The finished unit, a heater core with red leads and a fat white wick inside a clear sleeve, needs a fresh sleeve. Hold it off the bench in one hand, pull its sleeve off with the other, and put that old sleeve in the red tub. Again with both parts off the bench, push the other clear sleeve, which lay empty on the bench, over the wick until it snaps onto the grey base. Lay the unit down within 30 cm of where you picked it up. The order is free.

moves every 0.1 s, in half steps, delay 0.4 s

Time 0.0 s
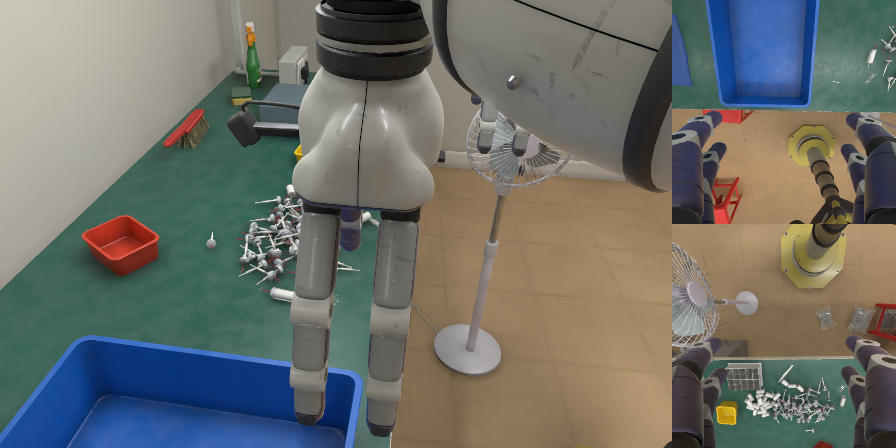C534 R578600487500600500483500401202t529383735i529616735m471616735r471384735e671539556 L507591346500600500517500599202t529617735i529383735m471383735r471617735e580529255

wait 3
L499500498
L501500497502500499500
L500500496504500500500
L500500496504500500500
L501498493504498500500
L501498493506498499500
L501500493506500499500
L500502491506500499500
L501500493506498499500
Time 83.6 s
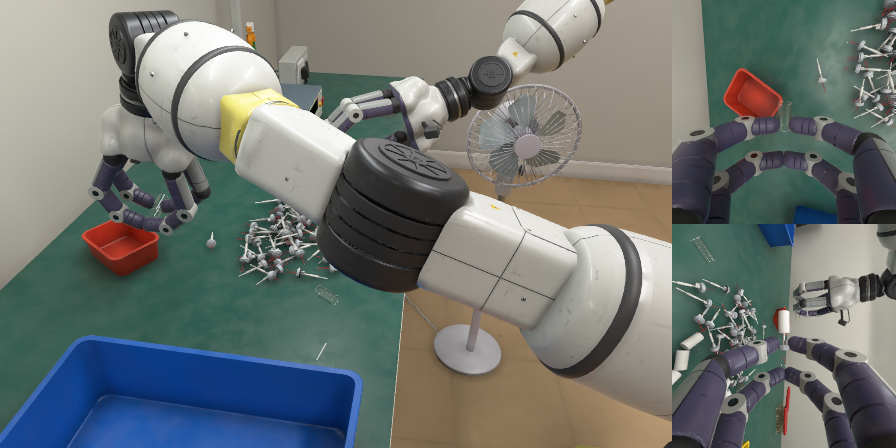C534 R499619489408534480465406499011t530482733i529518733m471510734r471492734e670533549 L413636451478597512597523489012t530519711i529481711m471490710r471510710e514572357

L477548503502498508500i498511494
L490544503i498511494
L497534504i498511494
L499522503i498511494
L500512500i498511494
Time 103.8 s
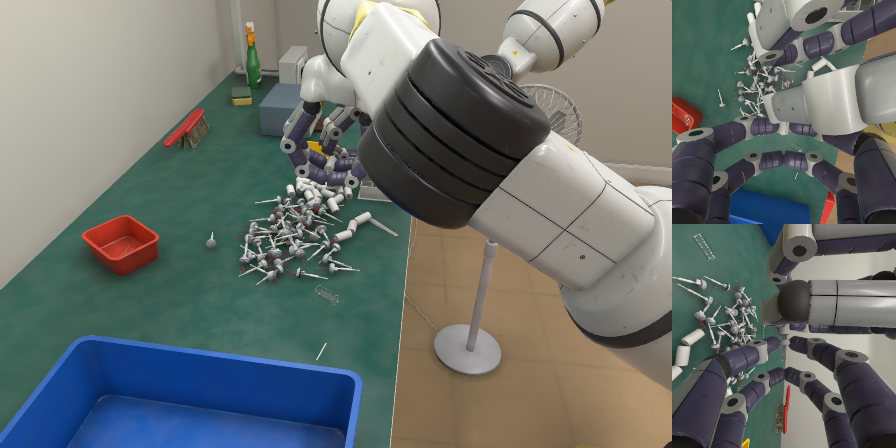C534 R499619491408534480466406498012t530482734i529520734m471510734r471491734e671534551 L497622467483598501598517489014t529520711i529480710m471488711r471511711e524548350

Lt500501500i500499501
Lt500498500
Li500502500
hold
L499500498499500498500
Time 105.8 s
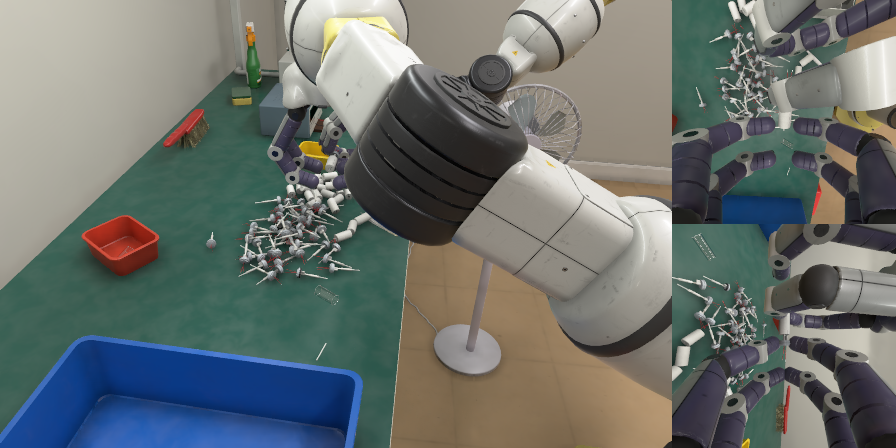C534 R499619491408534480466406499012t530482734i529520734m471510734r471491734e671534551 L497623465500600499599500488022t529524711i529476710m471477711r471523711e521553351

Li500499499m500505500r500495500
Lm500505499r500495499
Lm500505500r500495500
Lt500496499i500503499m500502499r500498499
Lt500493498i500507498m500505497r500495497
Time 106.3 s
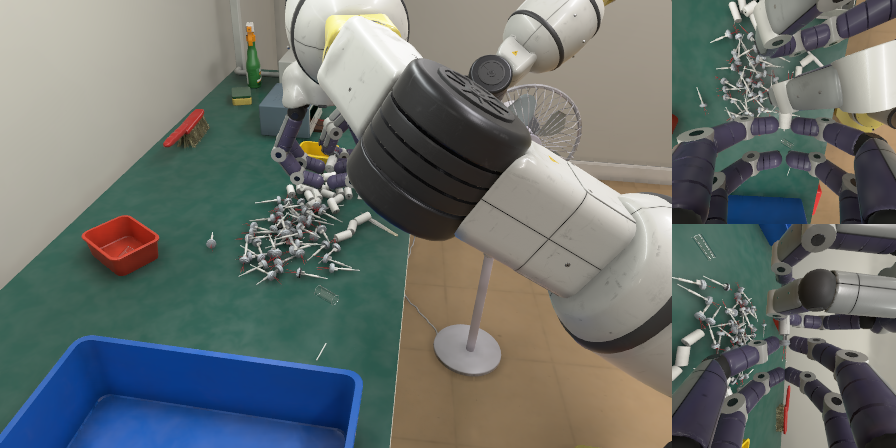C534 R499619491408534480466406499012t530482734i529520734m471510734r471491734e671534551 L497623465500600498599500488017t529522711i529480711m471485711r471515711e522552351

Lt500493500i500504501m500502500r500497500
Lt500498499i500502499m500503499r500497499
L500500500498500496500t500496497i500506496m500507496r500493496
L500500500498500492500t500494495i500511493m500511493r500489493
L498500501499502485500
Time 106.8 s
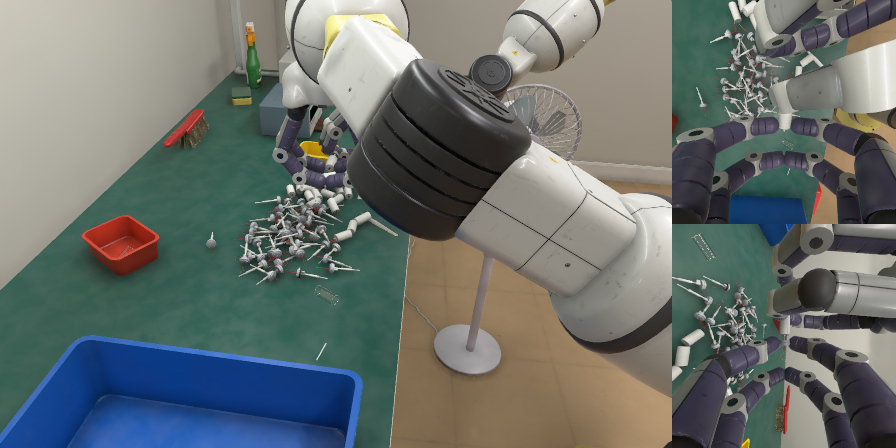C534 R499619491408534480466406499012t530482734i529520734m471510734r471491734e671534551 L497623465500600498599500488014t529520711i529481710m471489710r471511710e521552351

L498500501498502479500t500493497m500511495r500489495
L498500501496502475500
L496502502495500473500
R500500500 L496500502496500475500
L498502501495502478500
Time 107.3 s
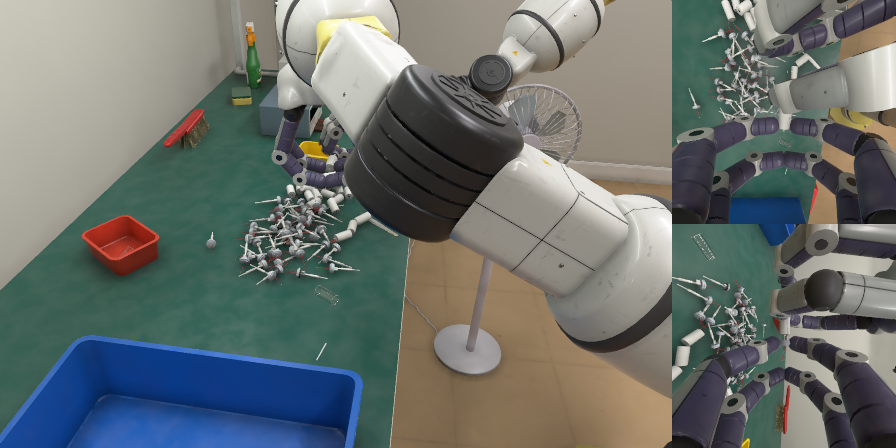C534 R499619491408534480466406499012t530482734i529520734m471510734r471491734e671534551 L497623465510599497599490487013t529519710i529481710m471490710r471510710e520555354

hold
L501502502498500496500
hold
hold
hold
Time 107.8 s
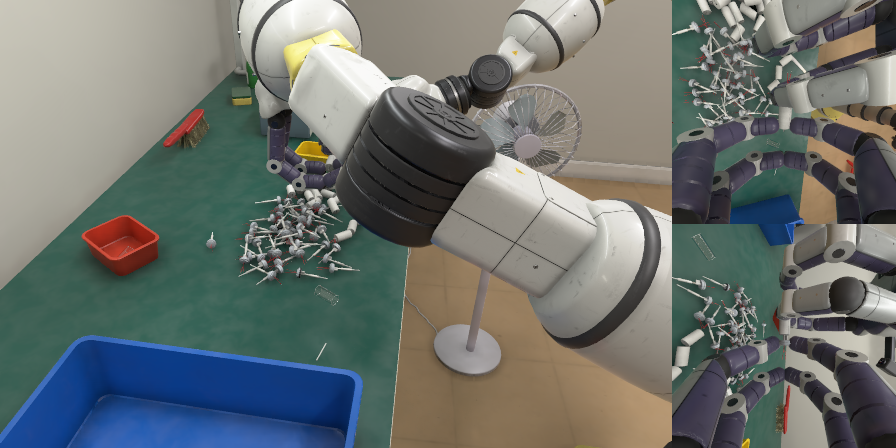C534 R499619491408534480466406499012t530482734i529520734m471510734r471491734e671534551 L498623465529595494595470486013t529519711i529481710m471490710r471510710e519562362

L499500503
hold
L500500504
L500500504
L500500504499500498500
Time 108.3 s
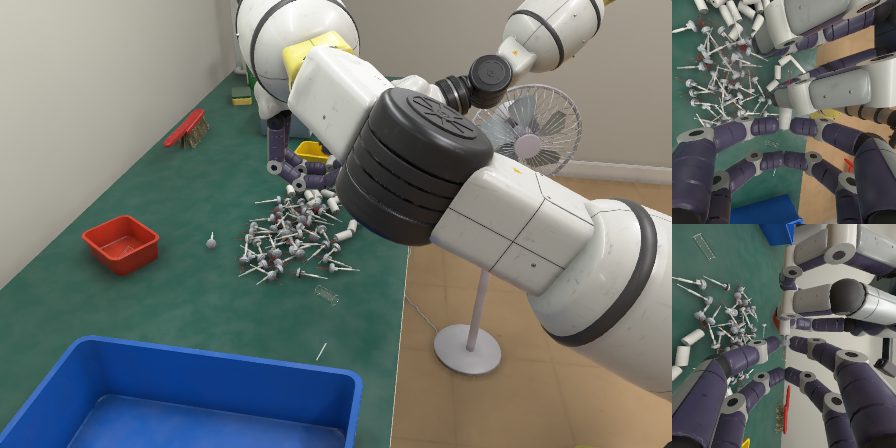C534 R499619491408534480466406499012t530482734i529520734m471510734r471491734e671534551 L498623465529595494595470487013t529519711i529481710m471490710r471510710e519562363

L500498504500500496500
L500500504500500500500
L501500506501500506500
L503498505499500503500
L501498506498500496500
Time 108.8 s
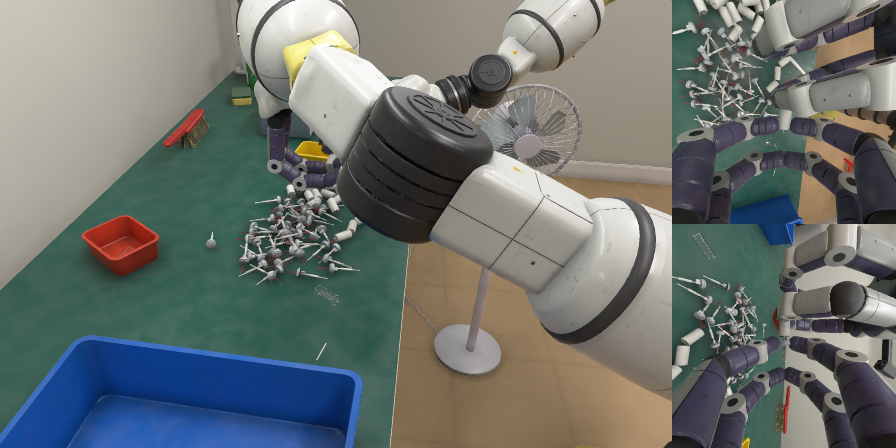C534 R499619492408534480466406499012t530482734i529520734m471510734r471491734e671534551 L498623466530595493594469487013t529519711i529481710m471490710r471510710e519562364

L499502507500500496500
L499502507501500502500
Rt500524489i499463482 L503498505
hold
hold
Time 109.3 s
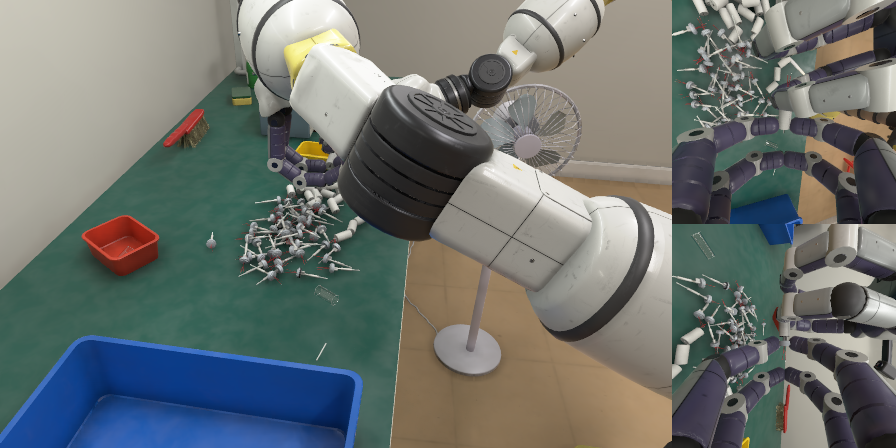C534 R499619492408534480466406499012t530482734i529520734m471510734r471491734e671534551 L498623466530595493594469487013t529519711i529481710m471490710r471510710e519563365

hold
L501498502t500495497i500508497m500508496r500492496
L500500500t500498499i500503499m500503499r500497499
L499500498t500501500i500499500m500499500r500501500
Lt500503500i500497500m500497500r500503500
Lt500505499i500495499m500495499r500505499
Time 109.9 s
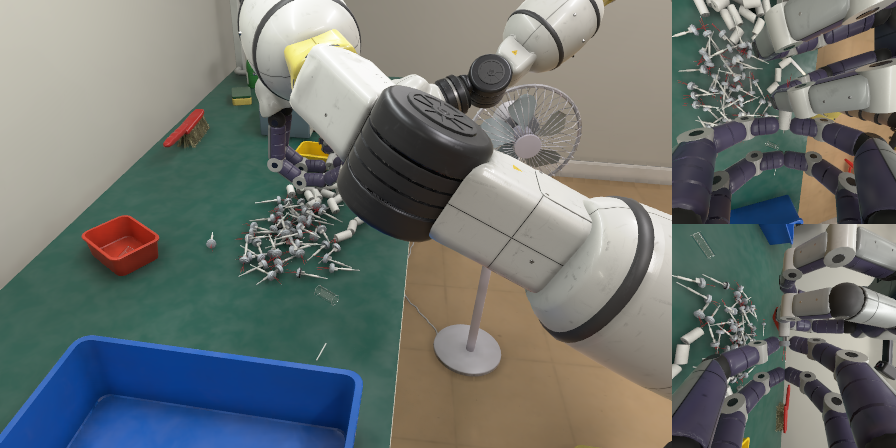C534 R499619492408534480466406499012t529482734i529520734m471510734r471491734e671534552 L498623466529596494595470487013t529519711i529481710m471490710r471510710e519562365

Lt500512500i500487500m500484500r500516500
Lt500508500i500491501m500485500
Lt501502500i500498501
Lr500504500
hold
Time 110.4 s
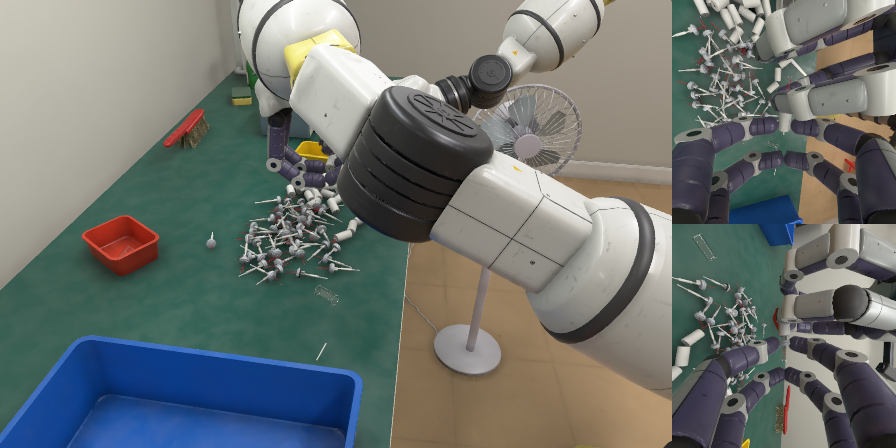C534 R499619491408534480466406499012t529482734i529520734m471510734r471491734e671534551 L498623466529596494595470487019t529523711i529478710m471487711r471513711e519562365

Lt500499500
hold
L499500498
Ri499463482 L497498495
Ri499463482 L496494488
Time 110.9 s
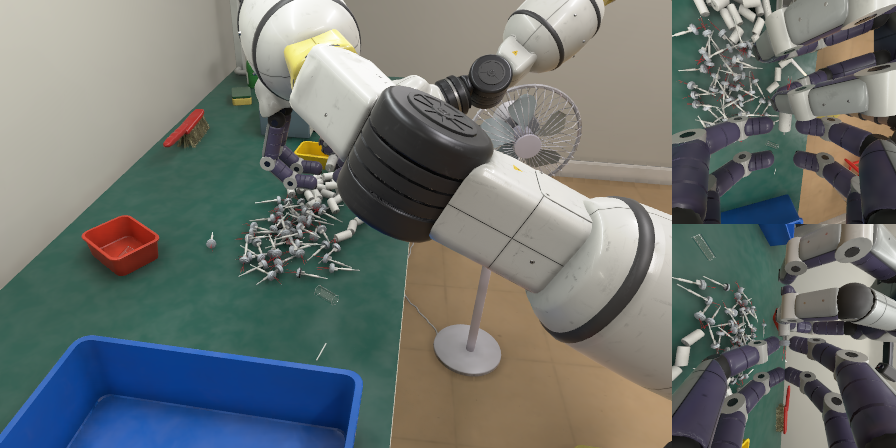C534 R499619491408534480466406499012t529482734i529520734m471510734r471491734e671534551 L498623466529596494595470487030t530528710i529472710m471472711r471528711e519562365

Ri499463482 L494488480e501490484
Ri499463482 L492486472500496500500e501484475
Ri499463482 L494486463498490501500e499484462
Ri499463482 L498492456495482503500e497490450
Ri499463482 L503504449492470506500e495490437
Ri498463482 L510514445490460507500e496488428
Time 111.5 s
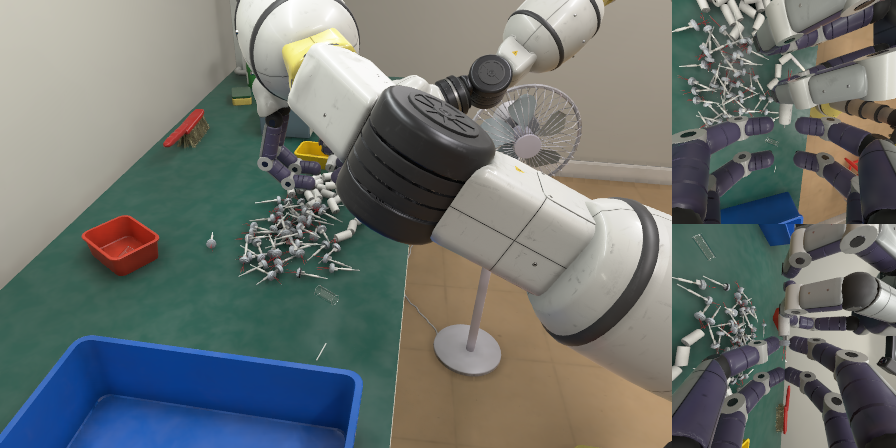C534 R499619491408534480466406499012t529482734i529520734m471510734r471491734e671534551 L497621463529596493595471487030t530528710i529472710m471472711r471528711e519562363

Ri498463482 L514524441488454506500e497488425
Ri498463482 L514532441487450505500e499490428
Ri498463482 L516544440485448506500
Ri498463482 L516552440486448503500
Ri498463482 L516556444485448501500
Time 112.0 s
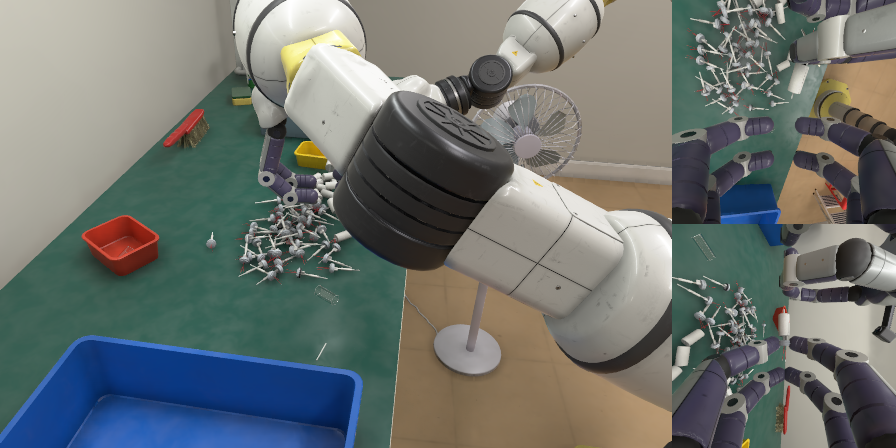C534 R499619491408534480466406499012t529482734i529520734m471510734r471491734e671535551 L497622451525597494596476513030t530528710i529472710m471472711r471528711e518558348

Ri498463482 L514560445484450499500e501506450
Ri498463482 L513558451486456498500e500506457
Ri498463482 L512550458489464497500e500508464
Ri498463482 L507536469492474497500e498508474
Ri498463482 L506524481495484498500
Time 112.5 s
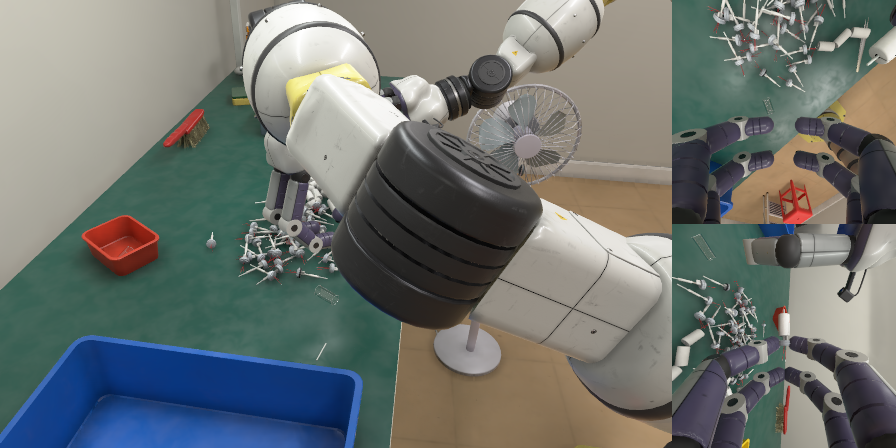C534 R499619491408534480466406499012t529482734i529520734m471510734r471491734e671535552 L502635435523597493579486560030t530528710i529472710m471472711r471528711e518557330

Ri498463482 L503510492497492499500
Ri498463482
Ri498463482
Ri498463482 L500500500
Ri498463482 L500502500r500499500
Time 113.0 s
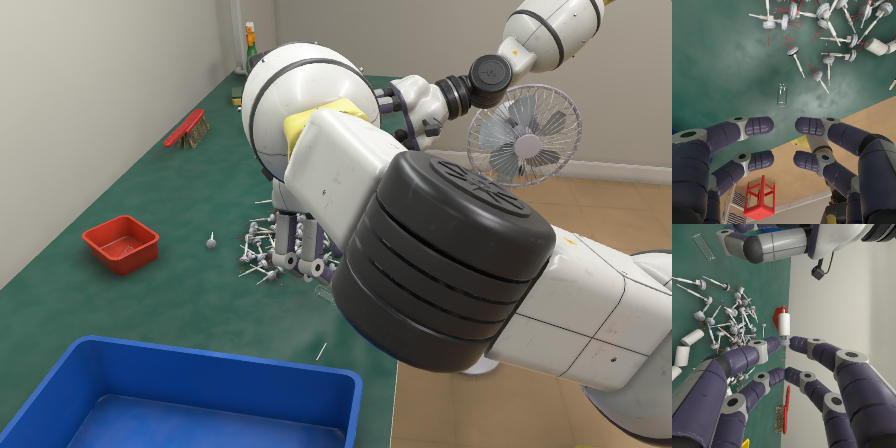C534 R499619491408534480466406499012t529482734i529520734m471510734r471491734e671534551 L504645427526596491560491579030t530528710i529472710m471472711r471528711e518558322

Ri498463482 L500512500498502501500t500497499i500504498m500504498r500495498
Ri498463482 L500524500498504501500t500497500i500503500m500503500r500497500
Ri498463482 L501546502496506502500t500497499i500505498m500506498r500495498
Ri498463482 L500562500497508504500t500499501i500500501m500501501r500500501e493514513
Ri498463482 L503564501497508504500t500498499i500504499m500504499r500496498
Ri498463482 L503552501497506504500t500500501i500499501m500498501r500501501
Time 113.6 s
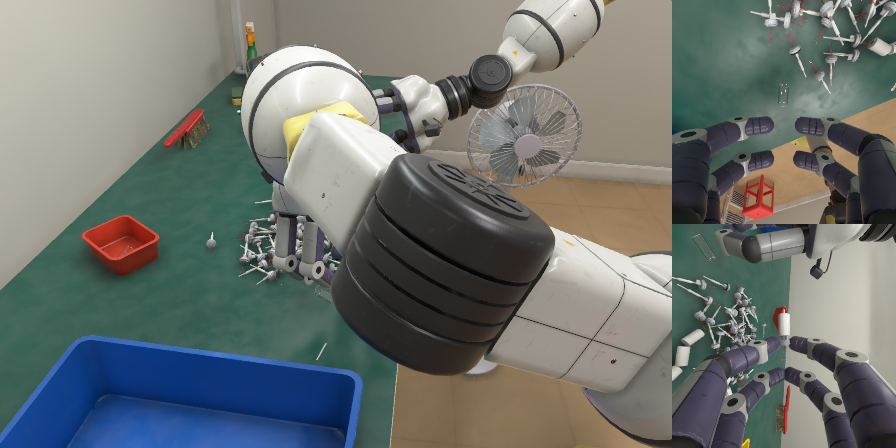C534 R499619491408534480466406499012t529482734i529520734m471510734r471491734e671534551 L504646427526596491560491579029t530527710i529473710m471473710r471527711e518559322

Ri498463482 L500542500i500499501
Ri498463482 L500534500
Ri498463482 L499522498
Ri498463482 L500512500r500501500
Ri498463482
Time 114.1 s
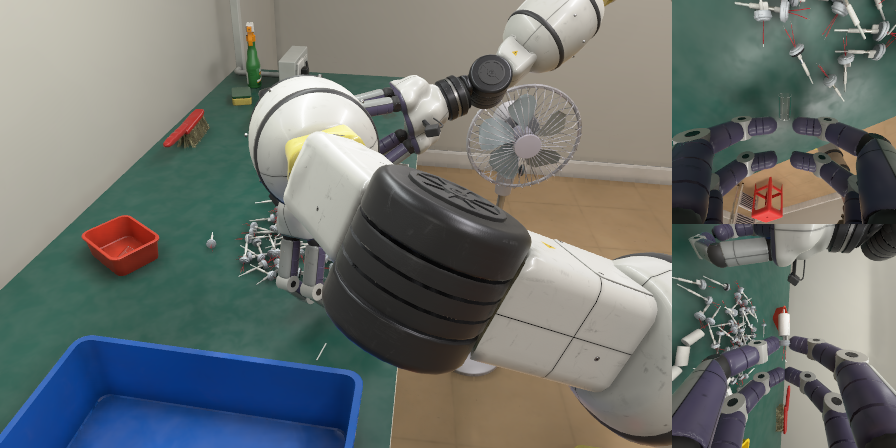C534 R499619491408534480466406499012t529482734i529520734m471510734r471491734e671534551 L504660427523596487565495576021t530524710i529477709m471477710r471522709e516563325

Ri498463482
Ri498463482 L500500500
Ri498463482
Ri498463482 Lt500495499i500505500m500505500r500495500
Ri498463482 L501500502502498499500
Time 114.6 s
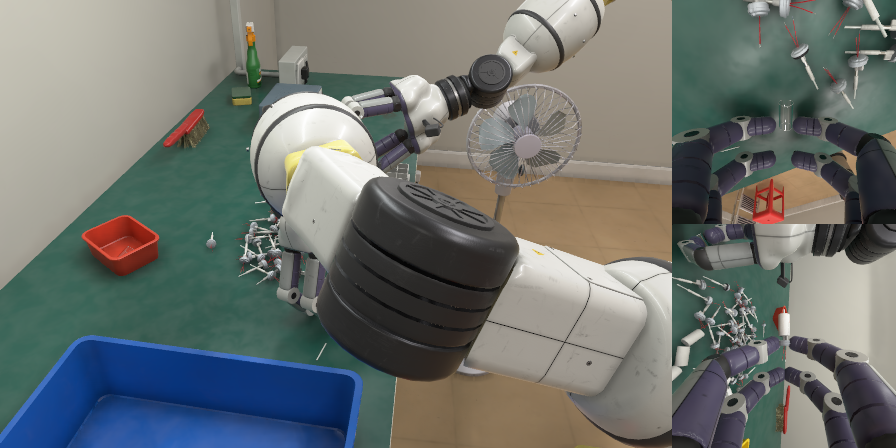C534 R499619491408534480466406499012t529482734i529520734m471510734r471491734e671534551 L504665427523596486565495575023t530525711i529476710m471475710r471525711e515565326

Ri498463482 L502500504502496499500t500495500i500505500r500495500
Ri497463482 L501502502502496499500t500497500i500505500m500505500r500495500
Ri497463482 Lt500502500i500501500m500505500r500495500
Ri497463482 Lr500495500
Ri497463482 Li500499500m500505500r500495500
Ri497463482 Lm500505500r500495500
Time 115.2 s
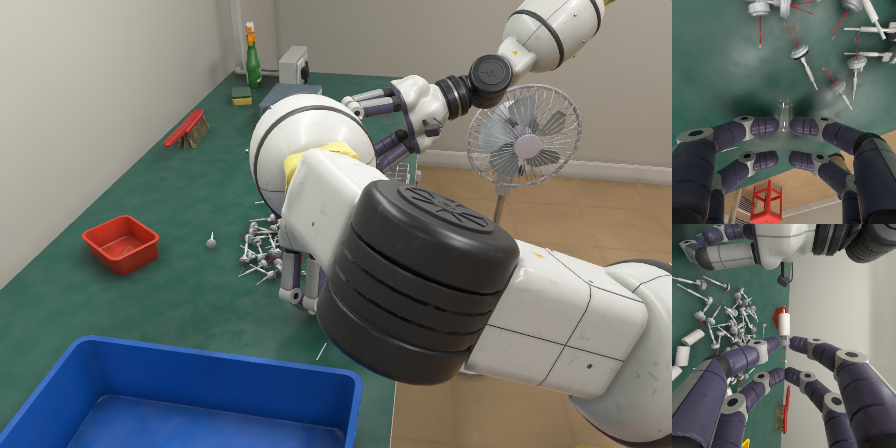C534 R499619491408534480466406499012t529482734i529520734m471510734r471491734e671534551 L504665427523596488564494577013t530519711i529481711m471481710r471519711e515565325

Ri497463481 Lm500505500r500495500
Ri497463481 Lm500505500r500496500
Ri497463482 Lt500496499i500505498m500503498r500497498
Ri497463482 Lr500497497
Ri497463482 Lt500496499i500505498m500503497r500496497
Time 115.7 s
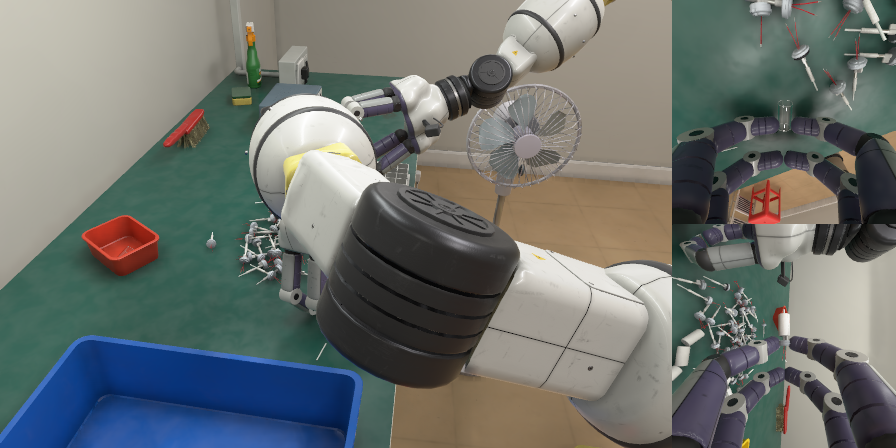C534 R499619491408534480466406499012t529482734i529520734m471510734r471491734e671534551 L504666427523597488564494577016t530522710i529480711m471487710r471512711e515566324

Ri497463482 Lt500496499i500505498m500504498r500496498
Ri497463482 L500500500i500506498r500495498
Ri497463482 Lt500496498i500507497m500505497r500494497
Ri497463482 Lt500495498i500508497m500506497
Ri497463482 Lt500494497i500509496m500507496r500493496
Ri497463482
Ri497463482 Lt500493497i500510495m500508496r500492496
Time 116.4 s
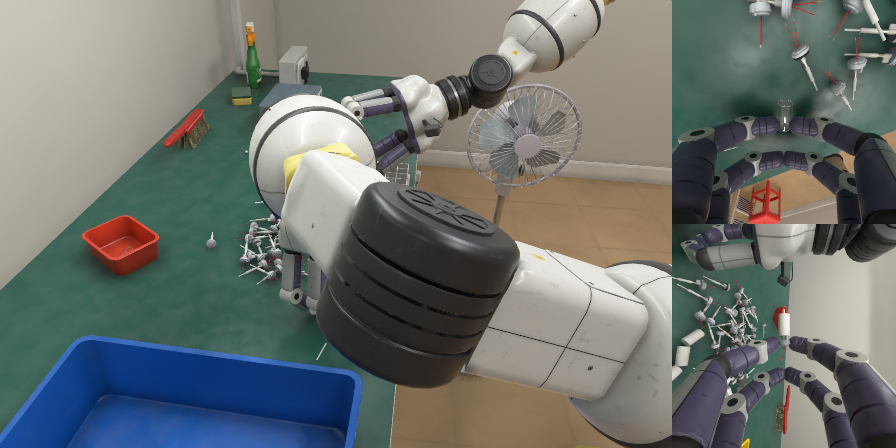C534 R499619491408534480466406499012t529482734i529520733m471510734r471491734e671534551 L504665427523596488564494577012t530519710i529482710m471489710r471510710e515566324

Ri497463482
Ri497463482 Lt500492496i500512494m500509495r500491495
Ri497463482
Ri497463482 Li500513494m500511495r500489495
Ri497463482 L500500500
Ri497463482 L500494500t500491495i500514493m500512494r500488494
Ri497463482 L500486500t500490495i500515492r500487493
Rt501524489i497463482 L500472500t500490494i500516491m500513492r500487492e507482501
Ri497463482 L501458502500502500500
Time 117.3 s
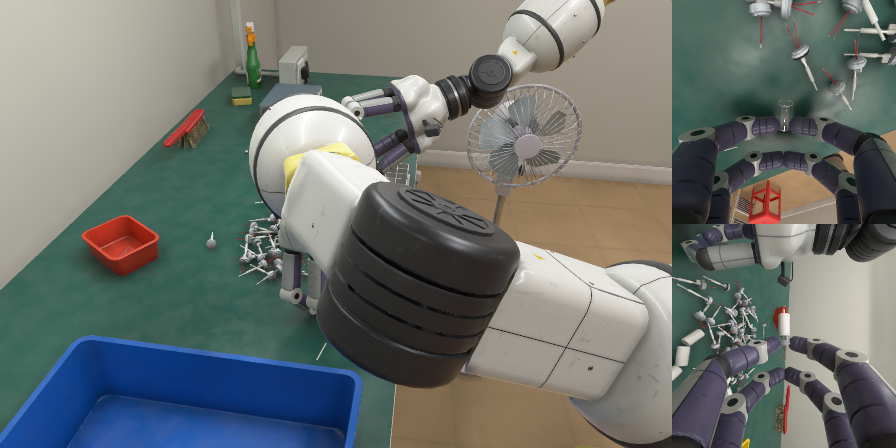C534 R499619491408534480466406499012t529482734i529520733m471510734r471491734e671534551 L504665427523597488564494577012t530519711i529482711m471489709r471510709e515566324

Ri497463482 L498442505500508500500t500489494i500517491m500514492r500486492
Ri497463482 L496432509498516501500t500488493i500518490m500515491r500485491
Ri497463482 L489422514499526503500e512468532
Ri497463482 L489414522499538503500i500519489m500516490r500484490e515464542
Ri497463482 L486412525500546504500e513466552
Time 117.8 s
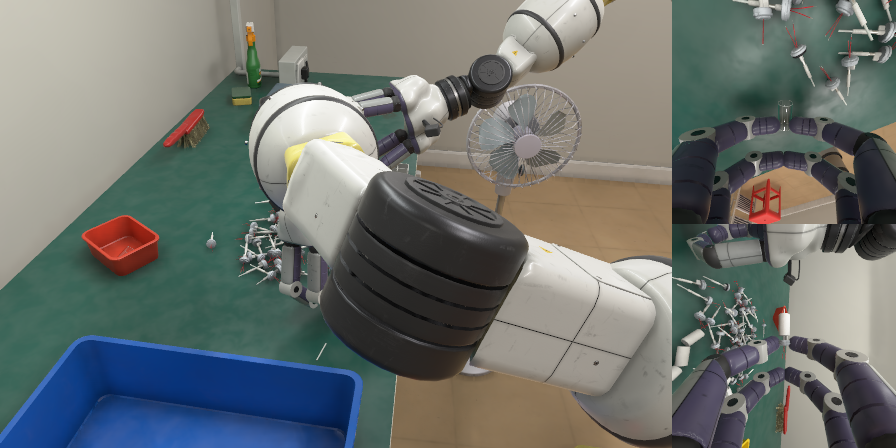C534 R499619491408534480466406499012t530482734i529520733m471510734r471491734e671534551 L504660427523597488564494577012t530519711i529482711m471490709r471509710e516563324

Ri497463482 L482418530498554505500t500487492i500520488m500517490r500483489e514470553
Ri497463482 L481426532498558505500e514472553
Ri497463482 L483438532499558507500t500486491i500522487m500519489r500482488e513476547
Ri497463482 L482450530501556506500e511482539
Ri497463482 L482462530501554506500t500485491i500523487r500480488e509488534
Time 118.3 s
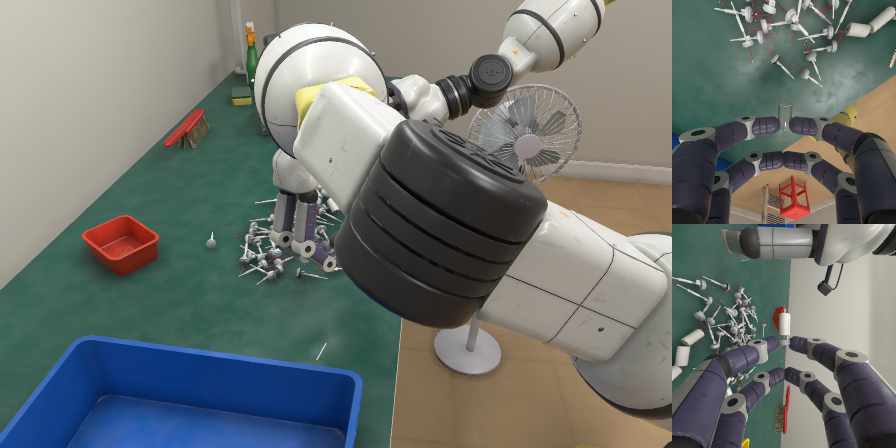C534 R499619491408534480465406499012t530482734i529520733m471510734r471491734e671534551 L501637432517597483585495553012t530519711i529482711m471490709r471509709e519554334

Ri497463482 L483472533501548506500i500524486m500520488e507492530
Ri497463482 L491480534500540504500t500484490m500521487r500479487e507494530
Ri497463482 L496488536502526504500e504496534
Ri497463482 L498494539501516502500i500525485m500522487e506496533
Ri497463482 L501496538501508502500
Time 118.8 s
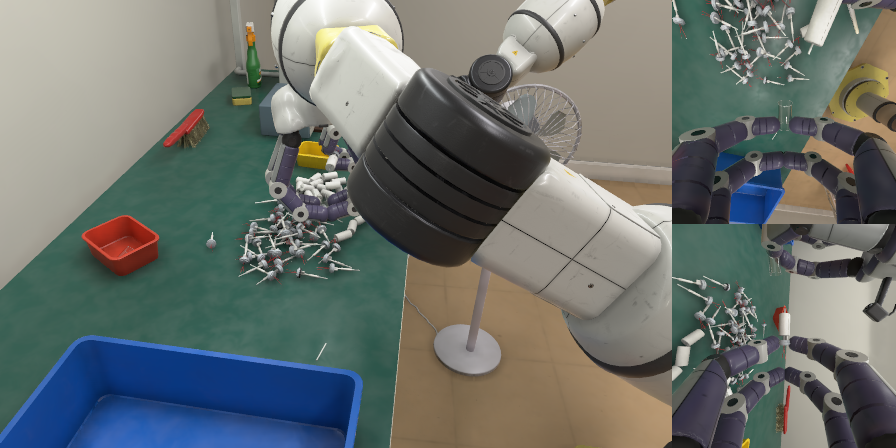C534 R499619491408534480465406499012t530482734i529520733m471510734r471491734e671534551 L496624439504598480600498509012t530519711i529482711m471490709r471509709e521551342

Ri497463482 L503498532
Ri497463482 L503500523
Rt499524489i498463482 L501500515t500486491i500521488m500517490r500482489
Ri498463482 L501500506t500490494i500516492m500512494r500487493
Ri498463482 Lt500492495i500512493m500509495r500491495
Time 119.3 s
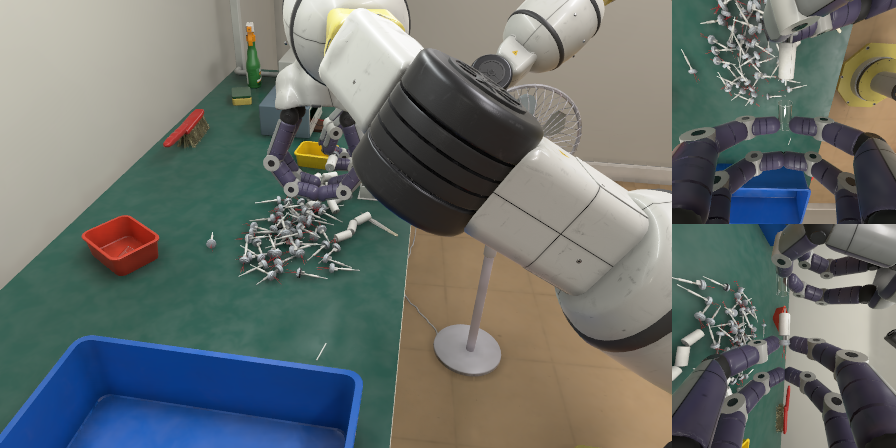C534 R499619491408534480465406499012t530482734i529520733m471510734r471491734e671534551 L494621448498598480599499486012t530519711i529482711m471490709r471509709e523550350

Ri498463482
Ri498463482 Lm500510495
Ri498463482 L501500502
Ri498463482 L500496504498502501500
Ri498463482 L500494509496504502500
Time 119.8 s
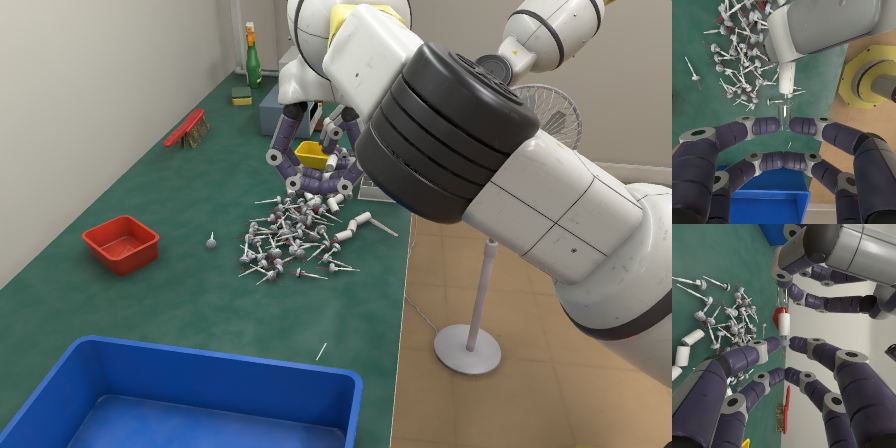C534 R499619491408534480466406499012t530482734i529520733m471510734r471491734e671534551 L495621452498598480599500487012t530519711i529482711m471490709r471509710e523550354

Ri498463482 L500494513496504500500
Ri498463482 L501496515
Ri497463482 L501498515498502501500
Ri497463482 L502500512
Ri497463482 L502500508
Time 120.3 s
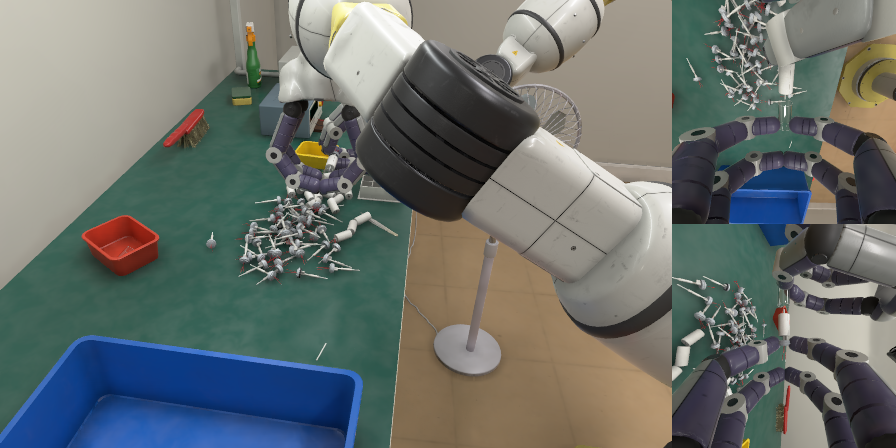C534 R499619491408534480465406499012t529482734i529520733m471510734r471491734e671534551 L495620452497598480599500485012t530519711i529482711m471490710r471510710e524549355

Ri497463482 L499500503
Ri497463482
Ri497463482
Ri497463482
Ri497463482
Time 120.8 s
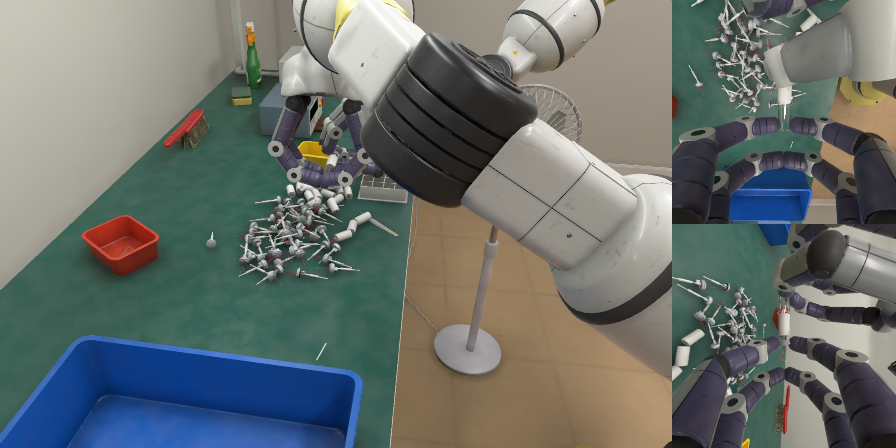C534 R499619491408534480466406499012t529482734i529520733m471510734r471491734e671534551 L495619456496597478599500483012t530519711i529482711m471490710r471510710e525549360

Ri497463482 L499500503502500499500
Ri497463482 L500500504
Ri497463482 L499502507
Ri497463482 L500502509
Ri497463482 L501500511
Ri497463482 L503498510
Ri497463482 L503500510
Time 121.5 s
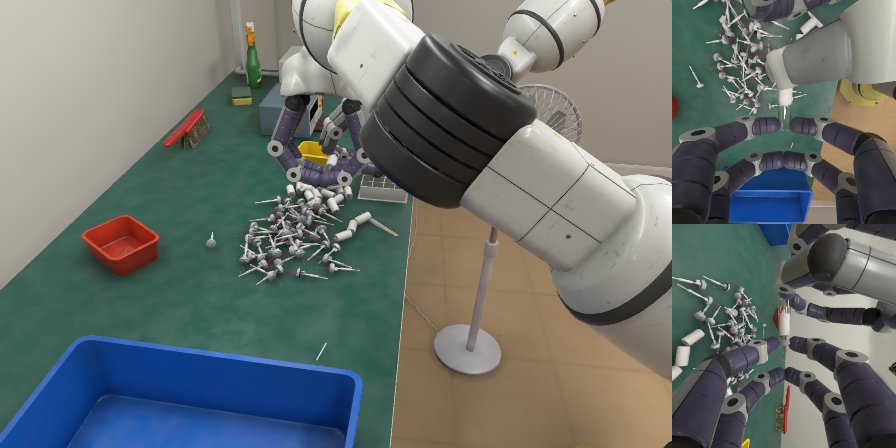C534 R499619491408534480466406499012t529482734i529520733m471510734r471491734e671534551 L495619456497598479599500484012t530519711i529482711m471490710r471510710e525550360

Ri497463482 L504500512
Ri497463482 L502500512
Ri497463482 L502500512
Ri497463482 L501500511
Ri497463482 L501500511501500502500
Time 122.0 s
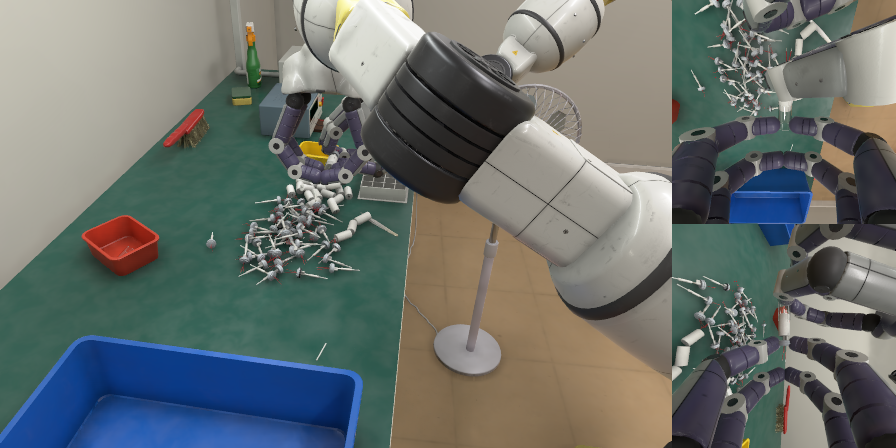C534 R499619491408534480466406499012t529482734i529520733m471510734r471491734e671534551 L495619459497598479599500484012t530519711i529482711m471490710r471510710e525550362

Ri497464482 L501498511
Ri497463482 L504498512
Ri497463482 L502500512
Ri497463482 L502500512
Rt501524489i497464482 L501500511
